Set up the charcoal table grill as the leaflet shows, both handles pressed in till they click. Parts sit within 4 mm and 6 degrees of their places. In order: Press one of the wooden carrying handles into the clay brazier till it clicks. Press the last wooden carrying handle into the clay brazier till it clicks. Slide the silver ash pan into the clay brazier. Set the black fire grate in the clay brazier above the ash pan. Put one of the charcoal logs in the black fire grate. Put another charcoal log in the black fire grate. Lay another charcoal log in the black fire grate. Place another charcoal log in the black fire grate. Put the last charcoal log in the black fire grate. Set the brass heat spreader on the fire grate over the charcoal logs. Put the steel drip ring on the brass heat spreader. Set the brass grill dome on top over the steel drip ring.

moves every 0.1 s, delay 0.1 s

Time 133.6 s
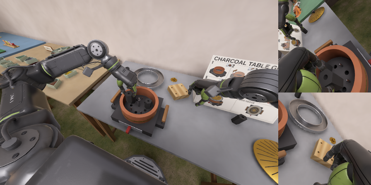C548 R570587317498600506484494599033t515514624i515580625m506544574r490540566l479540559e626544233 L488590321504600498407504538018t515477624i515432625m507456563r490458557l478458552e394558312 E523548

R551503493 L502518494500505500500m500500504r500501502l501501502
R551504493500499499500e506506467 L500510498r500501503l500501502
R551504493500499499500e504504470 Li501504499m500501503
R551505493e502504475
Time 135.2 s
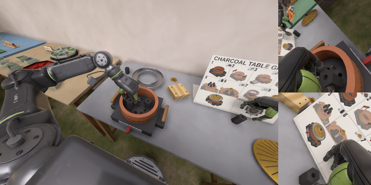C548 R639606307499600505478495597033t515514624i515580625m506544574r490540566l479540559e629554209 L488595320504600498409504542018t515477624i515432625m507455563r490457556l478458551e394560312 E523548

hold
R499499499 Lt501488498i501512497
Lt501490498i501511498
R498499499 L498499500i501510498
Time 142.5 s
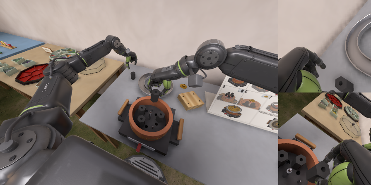C549 R518578317494600500410494543017t515525624i515569625m507545564r490542557l478542552e608538263 L487599402504600503431505428034t515487624i515420626m506456574r490460566l478461559e420559324 E523548

Rt501509498i501490498
Rt501507498i501492498
Rt500505499i500494499l500500501
Rt500504499i500495499m500500502r500499501l501500502
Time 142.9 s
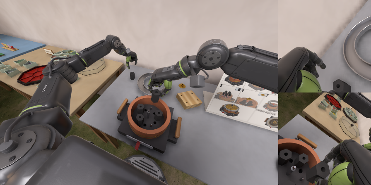C548 R518577319493600502410493543018t515524624i515569625m507545563r490543556l478541551e605538268 L486597404503600504430505428034t515487624i515420626m506456574r490460566l478461559e417559329 E523548

Rt501508499i501494499r500499502
hold
Rt500507499
Rt500506499
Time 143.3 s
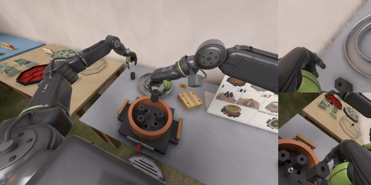C548 R518577319493600501410494543018t515524624i515569626m507545565r490542558l479541553e606538267 L487598403504600504430505428034t515487624i515420626m506456574r490460566l478461559e418559327 E523548

Rt500504499i500495499
R500506500i500496499m500499502r500500501l500499501 L499506500
R499514500499499500500t500503499r500499502l500499502 L499515500
R499525499t500505499m500499503 L500519500
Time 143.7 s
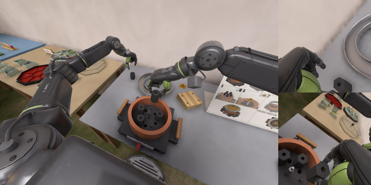C548 R517581319493600500409494542018t515523624i515569626m507544567r490542559l479540554e605540268 L486602404504600504431505428034t515487624i515420626m506456574r490460566l478461559e418561327 E523548

R500533500499498501500t501508499i501493499m500500501 L500517500
R501531499498498501500t501512498i501489498m500501499r499501499l500500499 L501511499
R501522499t501512497i502488497m500500497r499501498l500501498
R500511499t500509498i501490497m500500497r500501497e498504502
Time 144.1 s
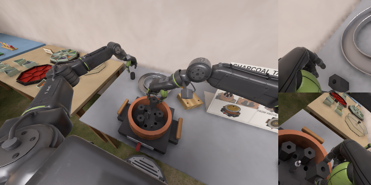C548 R517594319493600498409494540017t515525624i515569626m507544566r490542559l478541554e605548268 L486607404504600503430505428034t515487624i515420626m506456574r490460566l478461559e418563327 E523548

R500503498t500506499i501492498m500500497l501501498e499501501
Ri500494499m500501499
Rt501510498i501491498
Rt501511498m500501500
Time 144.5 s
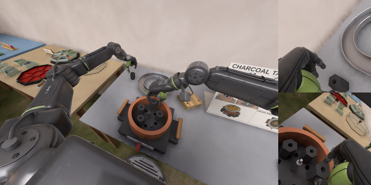C548 R517595319493600498409494540018t515524624i515569625m507545564r490542557l479541552e606548269 L486607404504600504431505428034t515487624i515420626m506456574r490460566l478461559e419563327 E523548

Rt500508498m500500499r499501499l500500499
R500499499t500507499i501493499 L500501498
R500501499m500500501l500500501 L500506499
R499503499r500500501 L500512499
R499504499t500506499i501494499r500499501 L500517499
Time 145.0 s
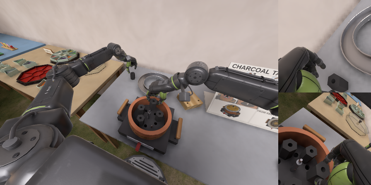C548 R517595319493600498409494540018t515524625i515569626m507545564r490543556l478541552e605548269 L486610404504600504431505428034t515487624i515420626m506456574r490460566l478461559e419564327 E523548

R499504499501499500500t500504499i501495499m500499502r500499502l500499501 L500518499t500491500i500510500
R500506499t500503499i500496499m500499503r500499502l501499502 L500514499t501492499i501509499r500500499
R500508499m500499503r500499503l501499502 L501509499t500498500i500503500r500501500
R501509499m500500503r500499503l501499503 L501503499t500496500i500505500r500501500
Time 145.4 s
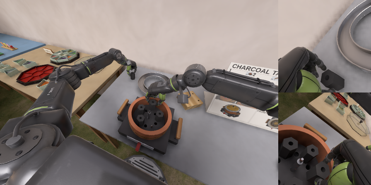C548 R517598319493600499408494539018t515523624i515569625m507544567r490542559l478540554e605550269 L486617404504600503430505428023t515480624i515427625m506456574r490460566l478461559e419567326 E523548

R501510498t501508499i501494499 Lr500500501
R501510498t501512498i502491498m500501499r500500499l500500499e500502500 L500498498
R500508499i502490498m500500497r500501497 Li500503500r500499500
R500504499t500509498 Lt501484496i502518495m500500498r500500498l500500498
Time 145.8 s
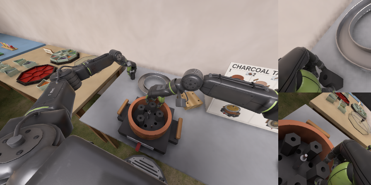C548 R517604319493600499408494539017t515524624i515569625m507544568r490541561l479540555e605552269 L486618404504600504430505428020t515478625i515430626m506456574r490460567l478461559e419568326 E523548

Rt501508498i501491498m500500497r500501497l500501498 Lt502482495i503520494m500500497r500500497l501500497
Rt501506499i501492499m500501498 Lt501484496i502517495m500500497r500500497
Ri501493499m500501499 Lt501486497i502514496m500500497r500500497l501499497
Lt501487497m500500497r500500497
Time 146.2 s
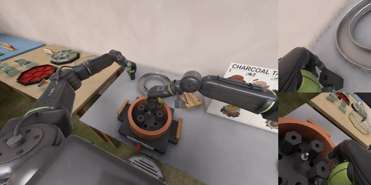C548 R517604319493600499408494539018t515524624i515569626m507544564r490542557l478541552e605552269 L486618404504600504430505428017t515476624i516433625m506456571r490460563l479460557e419568326 E523548

Rt500505499i500494498m500500501r500500501 Lt501488498i501512497m500500497r500500497l500500498
Rt500504500i500495499m500499502l501500501 L500498499t501489498i501511497m500500497r500500497l500500498
Ri500496499m500499503r500499502l501499502 Li501510498m500500497r500500497l500500498
Rt501507499i501494499r500499502 Lt501490498i501509498m500500497l500499498
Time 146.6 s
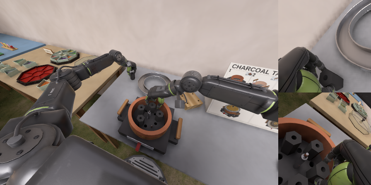C548 R517604319493600499408494539018t515523625i515569625m507544565r490542558l478541553e605552269 L486618404504600504430505428017t515477624i515433625m506456567r490460560l479460554e419568326 E523548

Rt500506499i501494499 Lt501491498i501508498m500500497r500499498l500499498
Rt500504499i501495499 Lt501493499i501507499m500499498
Rt500503499i500496499m500500501 Lt501494499i501506499r499499499
Rt500501500i500498500 Lm500499501r499498500l500500501
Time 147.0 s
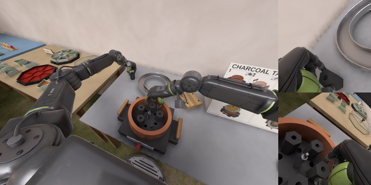C548 R517604319493600499408494539018t515524625i515569626m507544567r490541560l479540554e605552269 L486618404504600504430505428018t515477624i515432626m506456564r491459558l478459552e419568326 E523548

Rt500499500i500501500m500500499 Lt500495499i500505499m500500502
Rt500498500i500503500m500500499 Lt500496499m500501503r500500502l500501502
Rt500496500i500505500 Lt500497500i500504499m500501503r500501502l501501502
Rt500494500i500507500m500500503r500500502l500500502 Lm500500503r500501503l501501502
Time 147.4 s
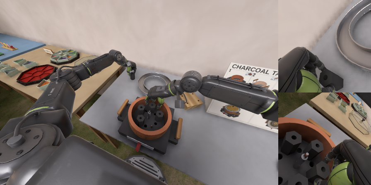C548 R517604319493600499408494539022t515521625i515572626m507544567r490541560l479540554e605552269 L486618404504600504430505428018t515477624i515432626m506456566r490459559l478460554e419568326 E523548

Ri500505500m500500505r500499504l500500503 Lt500495499
Rt500497500i500502500m500500506r500499505
Rr500499503 Lt500496499m500500501
Rm499500503r500500502l500500502 Lt500494499i501507499
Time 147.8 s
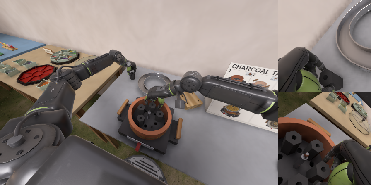C548 R517604319493600499408494539028t515517625i515577626m507543573r490540565l478540557e605552269 L486618404504600504430505428018t515477624i515432626m506456568r490459561l479460555e419568326 E523548

R501498499 Lt500492499i501509498m500500499r500499499l500500499
Rt500501500m500500501r500500501 Lt500491499i501510498m500500497r500499497l500499498
Rr500500501 Lt500492499i501509498
R500494498l501499501 Lt500494499i501507499m500500497r500499497l500499498
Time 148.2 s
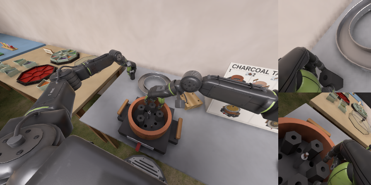C548 R517604319493600499408494539028t515517625i515576626m506543574r490540566l478540559e605552269 L486618404504600504430505428018t515477625i515432625m506456566r490458559l478459553e419568326 E523548

R500487498 Lt501495499i501505499m500499499r500500499
R502479500500502500500 Lt501496499i501504499m500500501r500500501l501500501
R504473501500505499500 Lt500497499m500500503r500501502l501501502
R511473507500508499500 Li500503499m500501504r500501503l501501503
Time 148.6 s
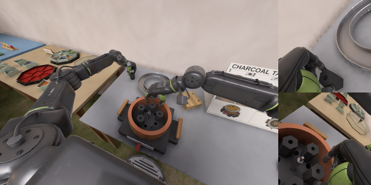C548 R517596320493600499410494543028t515517625i515576626m506543574r490540566l479539560e605548269 L486618404504600504430505428019t515477624i515432625m506456566r490458559l479459553e419568326 E523548

R519478515500511500500 Lt500495499i500505499m500500503
R527486522500513500500 Lt501490498i501509498m500500501
R532495527500514500500e506496493 Lt501486497i502513497m500499498r500499498l500499498
R532503527500514499500e504497495 L501498499i502513497m500500497
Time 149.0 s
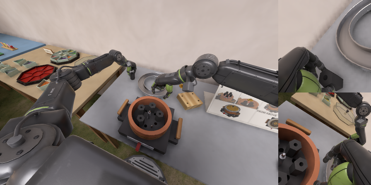C548 R528590330493600500419495559028t515517625i515576626m506543574r490540566l479539560e608544265 L486618404504600504430505428017t515477624i515432625m506456568r490459561l479460555e419568326 E523548

R528508523500513499500 Lm500500497r500499497
R520510516500510500500 Lt501489498i501512497m500500497r500499497l500499498
R511511508500507500500 Li501511497
R505507502501504499500 Lt501490499i501510498m500499498
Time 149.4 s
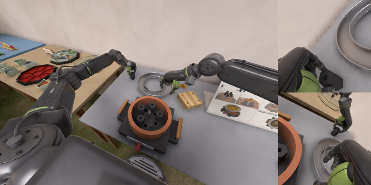C548 R537594337494600500430496571028t515517625i515576626m506543574r490540566l479539560e609545264 L486617404504600504430505428018t515477624i515433625m507456564r490457557l478458552e419567326 E523548

Lt501491498i502509498l500500499
Lt501492499i502508499
Lt501494499i501506499
Lt500495499i500505499m500500502r500500501l501501501
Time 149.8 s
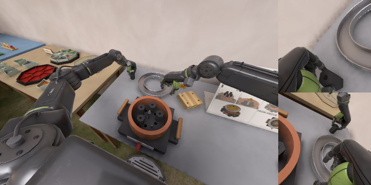C548 R538595337495600501431496572028t515517625i515576626m506543574r490540566l479539560e609545264 L486617404504600504430505428018t515477624i516432626m506455563r490457556l478458551e419567326 E523548

Lt500496499i500504499m500501503r500501502l501501502
Lt500497499i500503499m500501504r500501503l501501503
R499499499 Lm500501504r500501504l500501503
Li500504499m500500504l500501503
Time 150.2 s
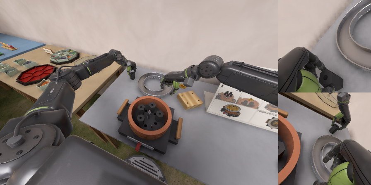C548 R538595338495600501430496572028t515517625i515576626m506543574r490540566l479539560e609545264 L486617404504600504430505428019t515478624i515432625m507456567r490458560l479460554e419567326 E523548

Lt501492499i501508499m500500502
Lt501488498i502512497m500499499r500500499l500499499
Lt501485497i502514496m500500497r499500497l501499498
Rt500499500i500501500 Lt501487497m500500497
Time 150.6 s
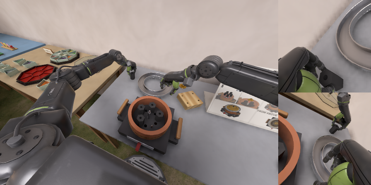C548 R537595338495600501430496572028t515517625i515576626m506543574r490540566l479539560e609545264 L486617404504600504430505428017t515477624i515433625m507456567r490459560l478459554e419567326 E523548

Rt500495501i501507501m499500508 Lm500500497r500499497l500499498
Rt500485501i504516501m498509529 Li502512497m500500497l500499498
Rt500476499i507524499m499536546
Rt500476498i506522498m500560541 Lm500499498r500499498l500500499
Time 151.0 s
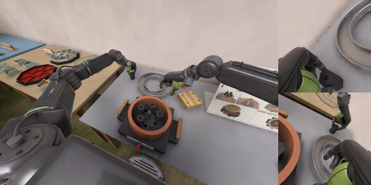C548 R537595338495600501430496572053t515504626i518592627m505552604r490540566l479539560e609545264 L486617404504600504430505428017t515477624i516433625m507456564r490458557l478458552e419567326 E523548

Ri505513498m501547523
Ri503506499m502529504
Rm501512499
hold
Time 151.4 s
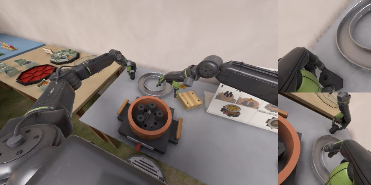C548 R537595338495600501430496572096t515488623i524605625m506602626r490540566l479539560e609545264 L486617404504600504430505428018t515477624i516433625m507455563r490457556l478459551e419567326 E523548

Li501512497
Lt501489498i501511498
Lt501490498i501510498
Li501510498
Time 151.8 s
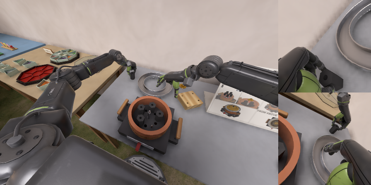C548 R537595338495600501430496572096t515488623i524605625m506606625r490540566l479539560e609545264 L486617404504600504430505428018t515477624i515433626m507455563r490457556l478459551e419567326 E523548

Lt501492499i501508498
R502499499t500513501i500491500m500491500 Lt500495500i500505499m500500502r500500501l501500501
R506501503500503500500t500517501i500488500m500488500 Lt500496500i500504499m500501503r500501503l501501502
R513504510500506500500t500515501i500488500m500488500 Lt500496499i500503499m500501504r500501504l501501503
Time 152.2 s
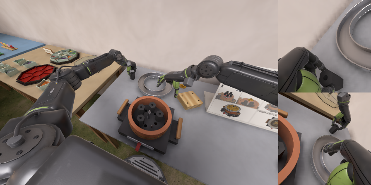C548 R539595338495600501432496573084t515498624i524596625m506599625r490540566l479539560e609545264 L486617404504600504430505428019t515478625i515432626m507455564r490457557l478459552e419567326 E523548

R521507518500509500500t500513500i500488500m500488500 Lt501497499m500501504r500501504l500501503
R528508524500512500500t500514500i500487500m500488500 Lm500500504r500501503l500501503
R533509528501515500500t500514500i500487500m500488500e497502504 Lt500497500m500500504r500501503
R535509529501516499500t500505500i500489500m500488500e497501503 Lt500492499i501508499m500500502r500501501
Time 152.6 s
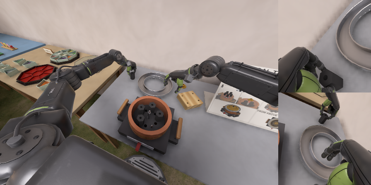C548 R550599349495600502446496584053t515515624i524581625m506584625r490540566l479539560e609547265 L486617404504600504430505428019t515478624i515432625m507456569r490459561l478460556e419567326 E523548

R536508530501516499500t500502500i500495500m500494500e494504507 Lt500488498i502511498m500500498r500500498l500499498
R536509531500516499500t500502500i500496500m500495500e491505509 Lt500490498i501510498l501499498
R536510531500517500500m500496500e489505511 Lt500493498i501508498m500500497r500500497l501499498
R536510531501516499500t500505499i500497499m500496499r500500499 Lt501495499i501506499m500499498r499499498l500499498
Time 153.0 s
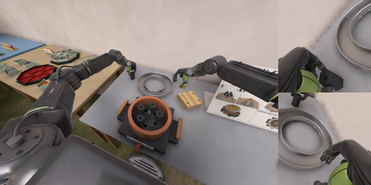C548 R566604363497600502468497595042t515518624i524574625m506576625r490540566l479539560e605548268 L486617404504600504430505428018t515477624i515432626m507456567r490459560l479459554e419567326 E523548

R535511531501516499500t500501500i500499500m500499500r499500500 Lt500496499i501505499l500500499
R534513529501516499500i500501500m500499500r499500500 Li501503499m500500501r500500501l500500501
R531514527501515499500m500500501r500500501 Lt500497499m500501503r500501502l501501502
R526515522501513499500r501500500 Lr500501503l501501503
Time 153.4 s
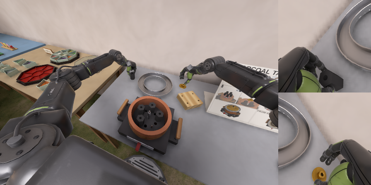C548 R581610376499600503492497600040t515519624i524574625m506574625r490540566l479539560e598553275 L486618404504600504430505428019t514477624i515432625m507456567r490459560l478459554e419567326 E523548

R516514514500509499500 Lt501493499i501507499
R508511506500506500500 Lt501488498i501511498m500499500r500499500l500500499
Lt502482496i502517495m500499498r500499498
R501500498 Li502517495m500500497r500500497
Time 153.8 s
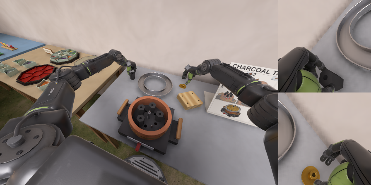C549 R586615380499600503502497600040t515519624i524575625m506574626r491540566l479539560e592557278 L486618404504600504430505428017t515476624i515432626m507456568r490459561l479460555e419567326 E523548

R500499498501500499500 Lt501487497i501514496m500500497r500499497l500499498
Lt501489498i501510498m500500497l500499498
Lt501491498i501509498r500499498l500499498
R500500498 Lt501493499i501507499m500499498r500499498
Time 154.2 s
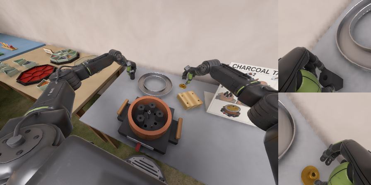C548 R586615380500600504502496600040t515519624i524575625m506574626r491540566l479539560e593557278 L486618404504600504430505428018t515477624i515432626m507456564r490458558l478459552e419567326 E523548

R499505497 Lt500495499i501506499m500499500r500500499
R499511495 Lt500496499i501505499m500500502r500500501l501500501
R500515495 Li501504499m500501504r500501503l501501502
R500517496t500508500i500493500m500491499 Lt500497500m499501504r500501504l501501503
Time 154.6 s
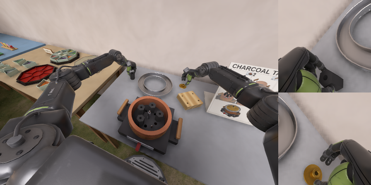C548 R586619379500600504501496600040t515519624i524575625m506574626r491540566l479539560e593558278 L486618404504600504430505428019t515477624i515432626m507455565r490458557l478459552e419567326 E523548

R500514498t500512500i500489500m500487499 Lt500495499m499500503l500501503
R500509498t500512500i500489500m500488500 Lt501491499i501508498l500500501
R500504498t500504500i500496500m500495500 Lt501490498i501509498m500500499r500500498l500500499
Rt500503500i500496500m500501500 Li501510498m500500497l500499498
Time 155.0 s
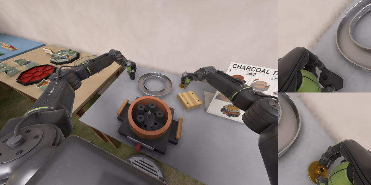C549 R586625379500600504502496600018t515530625i524564625m506562626r491540566l479539560e592562278 L486618404504600504430505428018t515477624i515432625m506456568r490459560l478460555e419567326 E523548

Rt501506498i499497499m500497498 Li501509498l501499498
Rt501514495i499494498m500493497r500500497l500500498 Lt501492498m500500497r500499498l500499498
Ri499494498l501500497 Lt501493499i501507499m500499498
Rt501513496i499493498 Lm500499500
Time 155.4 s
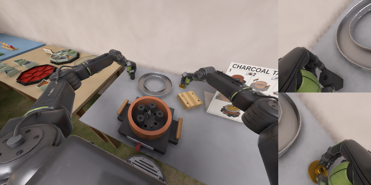C548 R586625379500600504501496600015t515533623i524563625m506561624r491540564l479539558e592562278 L486618404504600504430505428018t515477624i515432626m506456564r490458558l478459552e419567326 E523548

Rt501516495i499491497m499493497r499500497l501501497 Lm500500501
Rt502518494i499490497m499491497 Lt500495499i500506498r499500501l501501501
R500498498m500492497r500500497l500500498 Lt500496500i500505499m500501502r500501502l501501502
Rt502517494i498489497r500500497l500500498 Lt500497500i500504499m500500503r500501503
